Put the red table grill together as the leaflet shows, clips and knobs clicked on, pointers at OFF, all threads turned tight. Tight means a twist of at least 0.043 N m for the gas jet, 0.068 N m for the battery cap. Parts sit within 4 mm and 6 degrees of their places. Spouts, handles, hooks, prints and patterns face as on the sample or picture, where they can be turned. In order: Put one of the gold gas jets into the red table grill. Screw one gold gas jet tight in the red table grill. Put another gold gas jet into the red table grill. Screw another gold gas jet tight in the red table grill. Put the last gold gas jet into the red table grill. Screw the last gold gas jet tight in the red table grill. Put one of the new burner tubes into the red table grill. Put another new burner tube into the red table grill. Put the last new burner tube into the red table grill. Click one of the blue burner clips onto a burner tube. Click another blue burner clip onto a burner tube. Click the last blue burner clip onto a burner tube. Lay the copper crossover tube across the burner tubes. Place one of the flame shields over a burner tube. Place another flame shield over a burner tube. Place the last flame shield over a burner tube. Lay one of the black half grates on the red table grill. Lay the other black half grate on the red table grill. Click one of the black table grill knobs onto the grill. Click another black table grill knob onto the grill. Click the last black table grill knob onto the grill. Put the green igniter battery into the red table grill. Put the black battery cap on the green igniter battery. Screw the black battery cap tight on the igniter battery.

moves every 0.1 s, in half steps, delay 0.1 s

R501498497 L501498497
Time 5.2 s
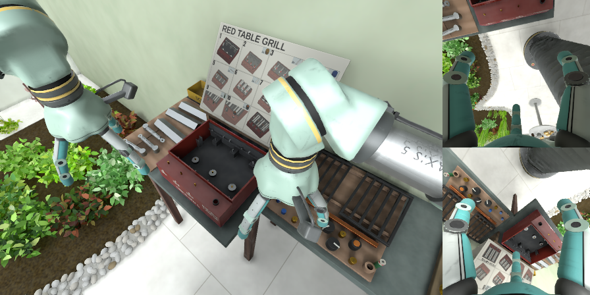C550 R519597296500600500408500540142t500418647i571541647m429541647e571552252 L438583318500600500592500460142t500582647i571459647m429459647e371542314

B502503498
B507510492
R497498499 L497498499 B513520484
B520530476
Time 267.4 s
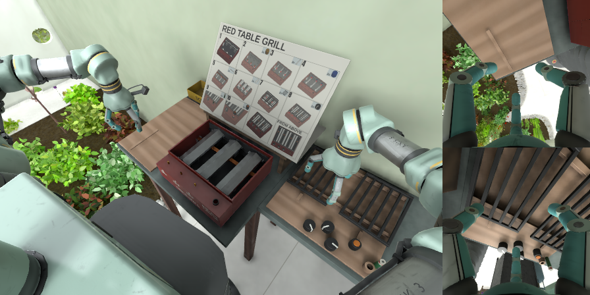C550 R575652344500600499572500431121t500431647i559534647m441534647e572574278 L409633397500600500578500437074t500545647i539478646m461477646e347565364

R524518551
R514514529
hold
hold
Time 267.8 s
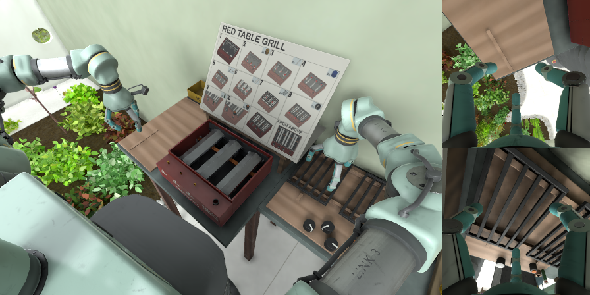C550 R578656353500600500573500431122t500431647i560535647m441534646e567578286 L409633397500600500578500437074t500545647i539478646m461477646e347565364

R501498497
hold
hold
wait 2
R501498496
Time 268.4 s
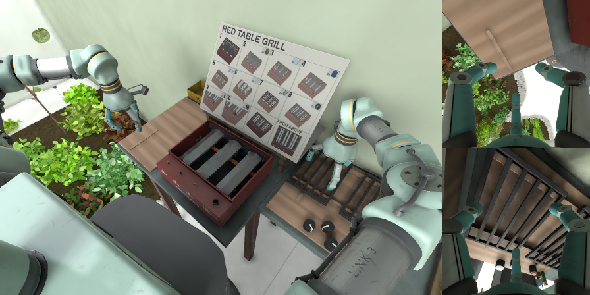C550 R579656354500600500573500431122t500431647i560535647m441534646e566578286 L409633397500600500578500437074t500545647i539478646m461477646e347565364

R502498493
hold
hold
hold
hold
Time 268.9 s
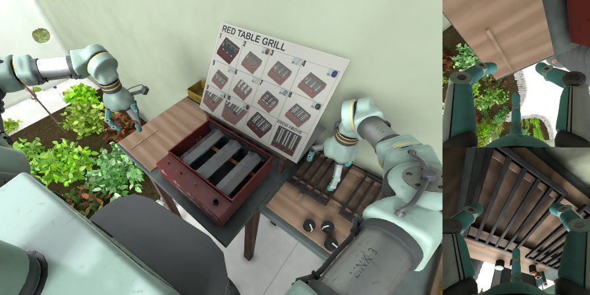C550 R579656353500600500573500431122t500431647i560535647m441534646e567578286 L409633397500600500578500437074t500545647i539478646m461477646e347565364

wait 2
R499502496
R499506496
R497510497
R497512499500498500500
R499518496
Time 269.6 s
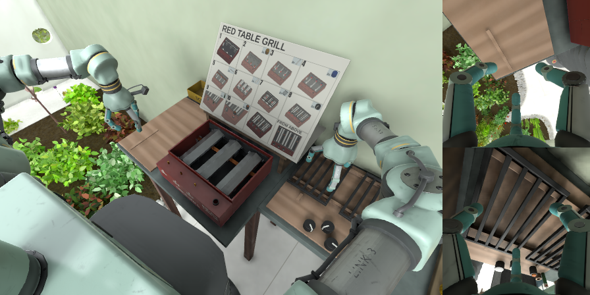C550 R579658354500600500573500432122t500431647i560535647m441534646e566579286 L409633397500600500578500437074t500545647i539478646m461477646e347565364

R499524496
R499524496
R499520496
R501514496
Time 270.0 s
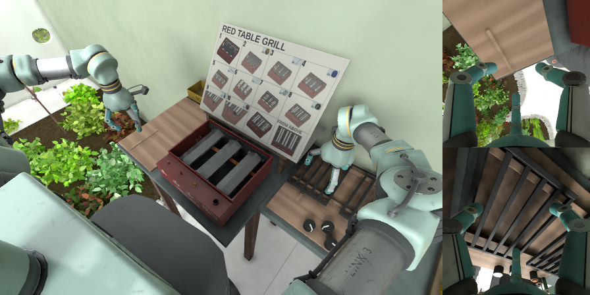C550 R579663354500600500573500432122t500431647i560535647m440534646e566582287 L409633397500600500578500437074t500545647i539478646m461477646e347565364

R501510496
R499506496
R499504496
hold
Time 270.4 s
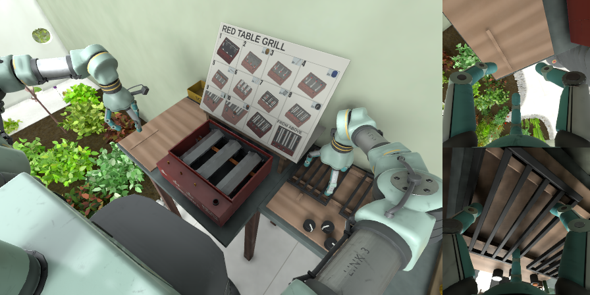C550 R579664353500600500573500432122t500431647i560535647m440534646e566583287 L409633397500600500578500437074t500545647i539478646m461477646e347565364

hold
hold
Rt500511500i493496500m508496500
Rt500515500i490494500m511494500
Rt500503500i490494500m506497500
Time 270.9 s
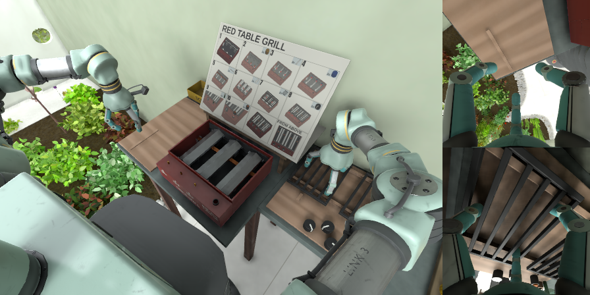C550 R579664353500600500573500432115t500435646i557534646m444533646e566584287 L409633397500600500578500437074t500545647i539478646m461477646e347565364

Rt500498500i490493500m498500500
Ri489492500
Ri489492501
Ri489492501
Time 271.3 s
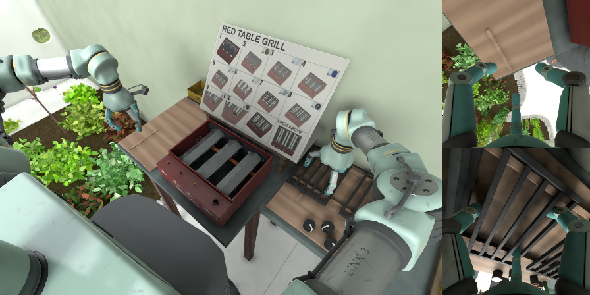C550 R579664353500600500573500432114t500430646i550531646m443533646e566583287 L409633397500600500578500437074t500545647i539478646m461477646e347565364

Rt500511501i491493500m511493501
Rt500520501i482488499m522488500
Rt500526501i475483497m528484499
Rm521486498
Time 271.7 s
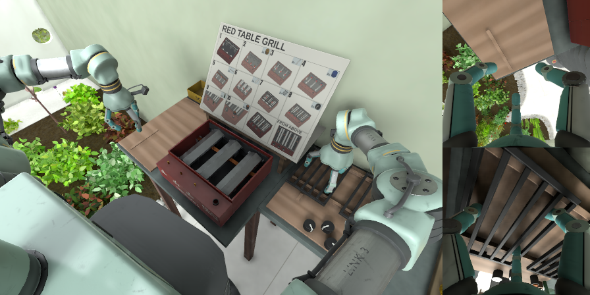C550 R579664353500600500573500432102t500433646i546531647m455529647e566583287 L409633397500600500578500437074t500545647i539478646m461477646e347565364

Rt500528499i475479495m517485497
Ri480479495m514485497
Rt500527500
Rt500527500i482478496m514484498
hold
Ri482476496m513483498
hold
R499492498i483476496
R499488498
R499484498i484475496m512483498
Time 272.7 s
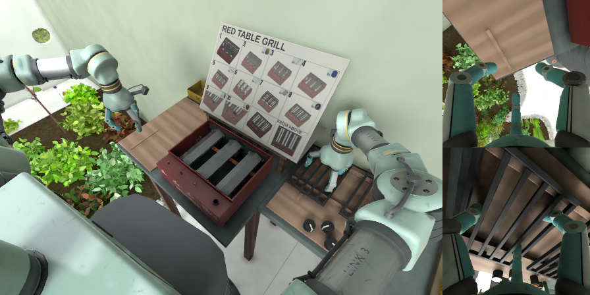C550 R579664353500600500573500432099t500432646i543531647m456528647e566583287 L409633397500600500578500437074t500545647i539478646m461477646e347565364

R499482496
R499480496
R500480494i484475496m510483498
R501470491
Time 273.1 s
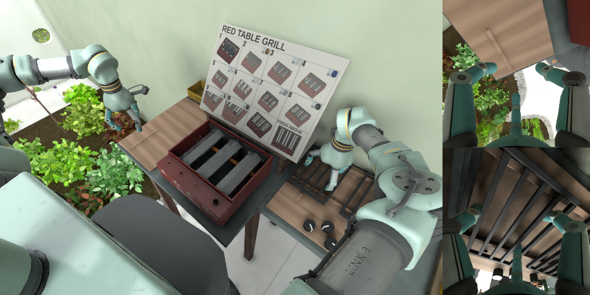C550 R579663354500600500573499432099t500432646i543530647m456528647e566582287 L409633397500600500578500437074t500545647i539478646m461477646e347565364

R504454488i485475496
R505440484
R500436477i486474495m509483498
R485442463501500502500
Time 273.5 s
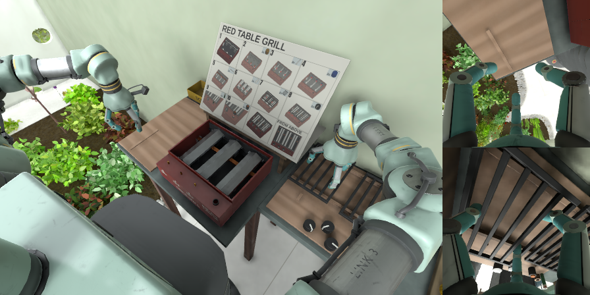C550 R580656352501600500573499432099t500432646i543530647m456528647e568576283 L409633397500600500578500437074t500545647i539478646m461477646e347565364

R465448448m508483498
R444452430i478483495m519487496
R429452416501498502500
R420454407
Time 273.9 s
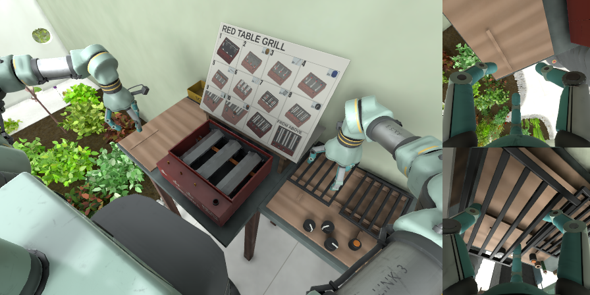C550 R573647343501600500573500432098t500432646i543530647m457528647e574569272 L409633397500600500578500437074t500545647i539478646m461477646e347565364

R417454406499496503500
R417456406i480480496m517484497
R417454410499496503500
R408456428
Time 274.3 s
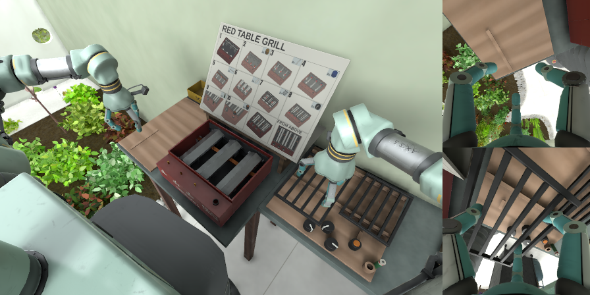C550 R559640327501600500575500433098t500433646i542531646m458529647e579564259 L409633397500600500578500437074t500545647i539478646m461477646e347565364

R398460456i481479496
R394470505
R395480544
R398490573
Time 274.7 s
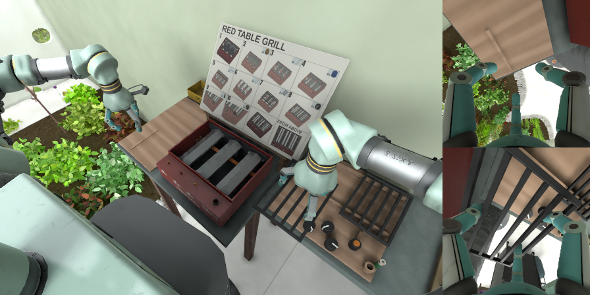C550 R539634322500600500575500434098t500433646i542531646m458529647e576561265 L409633397500600500578500437074t500545647i539478646m461477646e347565364

R402494584
R404498585i482478496m516483497
R406498585501500502500
R406498583
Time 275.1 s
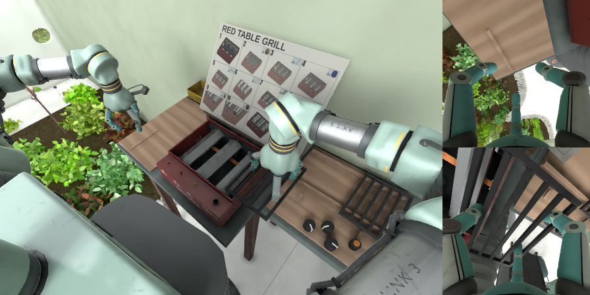C550 R522635338500600499575499434098t500433646i542531647m458529647e565561285 L409633397500600500578500437074t500545647i539478646m461477646e347565364

R408498584499498504500
R408498584
R408500584
R406500585501500502500
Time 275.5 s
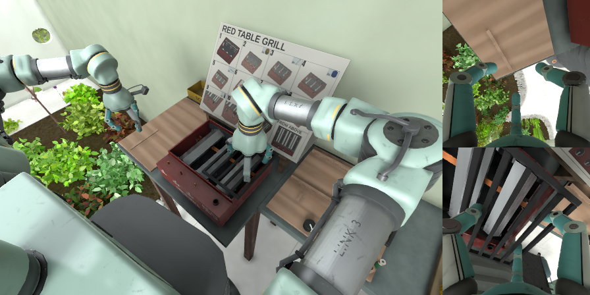C550 R507636352499600498576500435098t500433646i542531647m458529647e550563302 L409633397500600500578500437074t500545647i539478646m461477646e347565364

R408498584i482477496m516483497
R410498582
R415498578
R425500566501500502500
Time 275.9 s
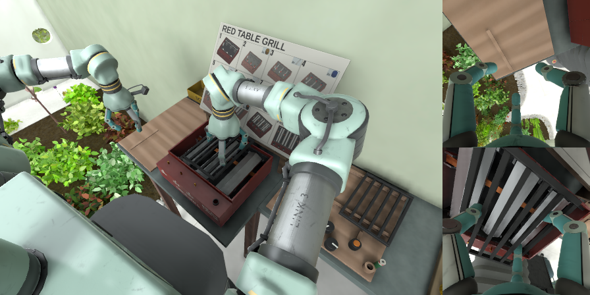C550 R490637367499600498576499435098t500433646i542531647m458529647e531566315 L409633397500600500578500437074t500545647i539478646m461477646e347565364

R442502554
R465508533i479482496m517486497
R484512516
R496510501
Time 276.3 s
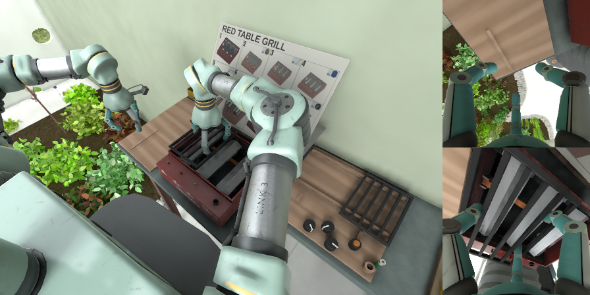C550 R480639377498600497576499434097t500433646i542531647m458529647e519568320 L409633397500600500578500437074t500545647i539478646m461477646e347565364

hold
hold
hold
hold
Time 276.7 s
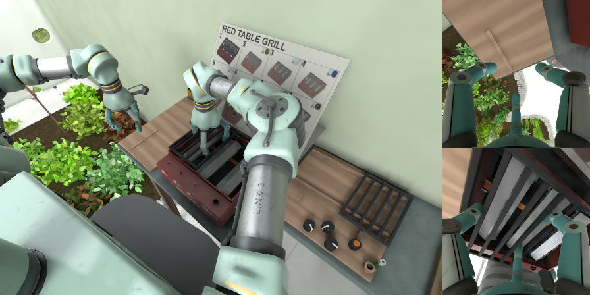C550 R480640377498600498576500434097t500433646i542531647m458529647e519569320 L409633397500600500578500437074t500545647i539478646m461477646e347565364

R499492498501500502500
Ri481480496m517484497
hold
hold
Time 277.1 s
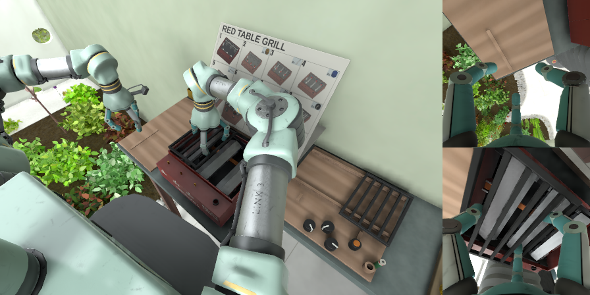C550 R480640378498600498576500434097t500433646i542531647m458529647e519569320 L409633397500600500578500437074t500545647i539478646m461477646e347565364

R500494494
R501496496
R502500495498500501500
R503504497496502501500
R502504495494502502500
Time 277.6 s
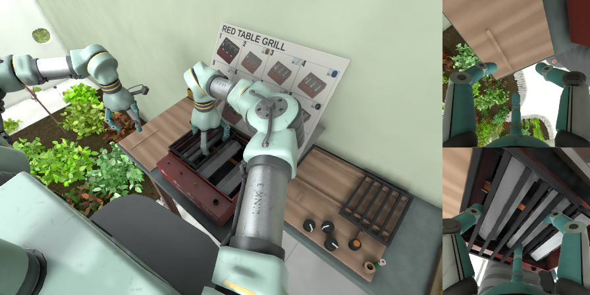C550 R480642377498600496575499434097t500433646i542531647m458529647e519570320 L409633397500600500578500437074t500545647i539478646m461477646e347565364

R503506497
R503506497499500503500
R502506499
R501500504
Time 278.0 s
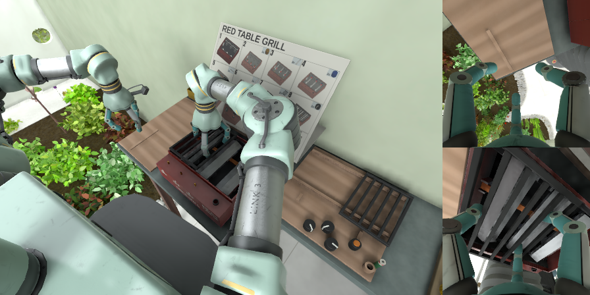C550 R481644378497600494575499434097t500433646i542531647m458529647e518572320 L409633397500600500578500437074t500545647i539478646m461477646e347565364

R500498506
R499498503504500499500
R500500500508500497500
R500500500509500497500i482478496m517482497
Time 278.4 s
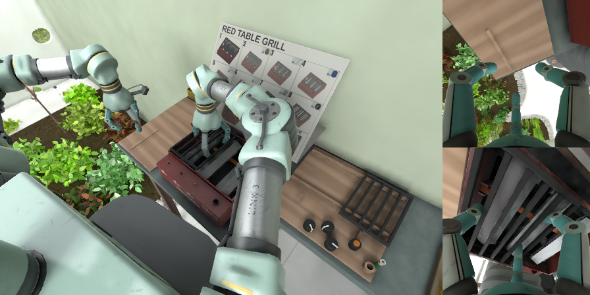C550 R481645378498600496575499434097t500434646i541532646m458530647e517573321 L409633397500600500578500437074t500545647i539478646m461477646e347565364

R500500500508500499500
R501502497
R501502497
R501502497502500499500
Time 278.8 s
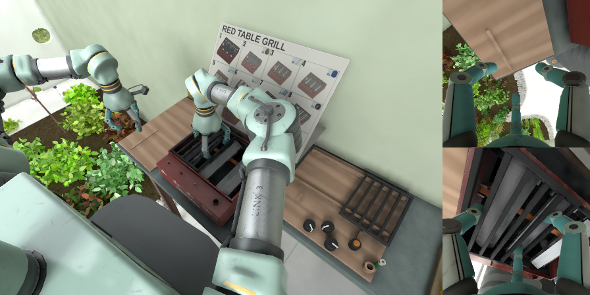C550 R481646378498600499575501434097t500434646i541532646m458530647e519573320 L409633397500600500578500437074t500545647i539478646m461477646e347565364

R501502496
hold
hold
hold
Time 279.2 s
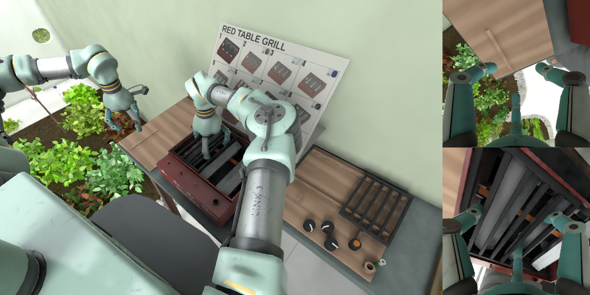C550 R481647378499600500575501434097t500434646i541532646m458530647e519574320 L409633397500600500578500437074t500545647i539478646m461477646e347565364

R501498497t500517501i486488498m512489498
Rt500504501i497496500m503497500
R499496498501500497500t500499500i501500500m499500500
Rt500498500i503501500m498501500
Rt500497499i503501500m497501500
Rt500496500i506501500m494502500
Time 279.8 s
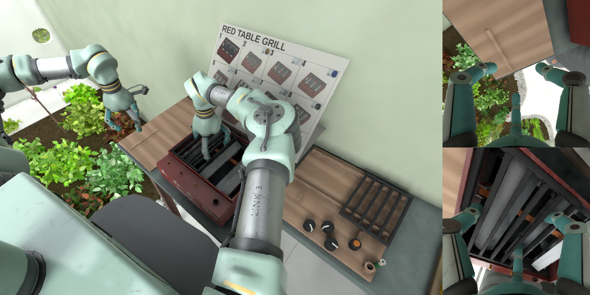C550 R481647379500600500575500434104t500431646i543535646m455532647e519573320 L409633397500600500578500437074t500545647i539478646m461477646e347565364

Rt500492500i517505500m484505500
Rt500498501i519506499m482505499
Rt500501500i514501499m490502499
Ri504497500m496501499
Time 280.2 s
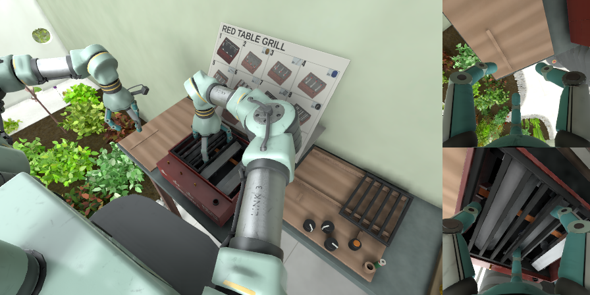C550 R481647379500600500575500434127t500429647i561539646m439535647e519573320 L409633397500600500578500437074t500545647i539478646m461477646e347565364

Rt500501500
Rm500499499
R501496496m501499500
Ri499498500
hold
R501490496i499499500
R501480496i499499500
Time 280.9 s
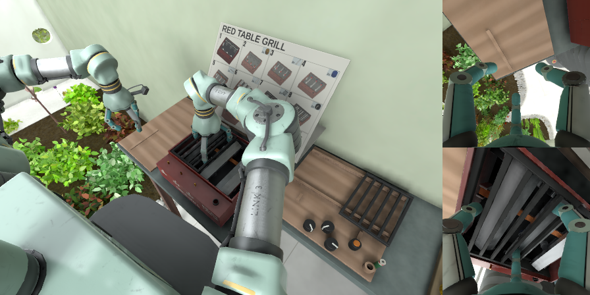C550 R481647379500600500575500434125t500430647i561536646m440535647e519573320 L409633397500600500578500437074t500545647i539478646m461477646e347565364

R501466496
R501456496i499499500
R502452495t500503501i496497501m503498501
R508456491t500501500i499499500m501500500
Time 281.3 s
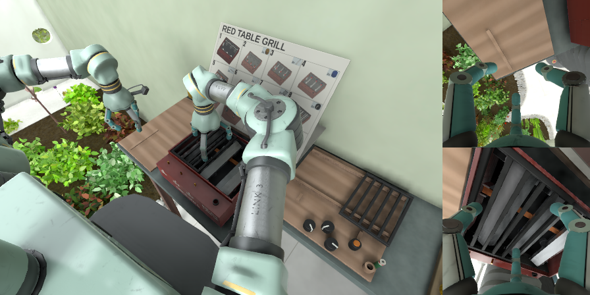C550 R480641378500600500575500434124t500430647i560535646m440535647e519569320 L409633397500600500578500437074t500545647i539478646m461477646e347565364

R523462481
R545470466500502500500i501501500
R571476448
R595484432
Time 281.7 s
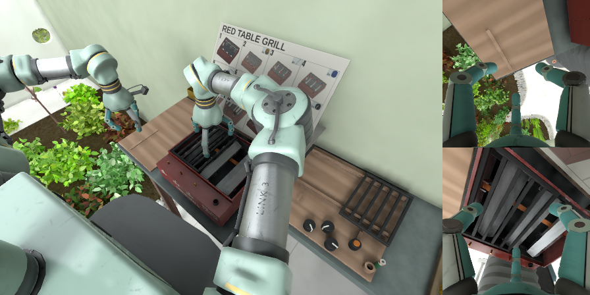C550 R485635375500600500575500434122t500431647i559534647m441535647e527564316 L409633397500600500578500437074t500545647i539478646m461477646e347565364

R611490422500502500500
R618496418
R620500417
R620504417498502501500
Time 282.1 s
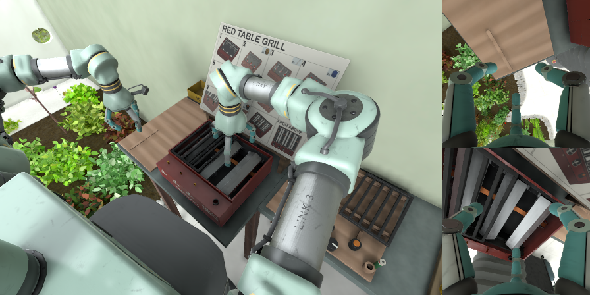C550 R508634360500600501574501433122t500431647i560535647m441535647e548561303 L409633397500600500578500437074t500545647i539478646m461477646e347565364

R620508419
R621512421
R623514422499502498500
R624518424
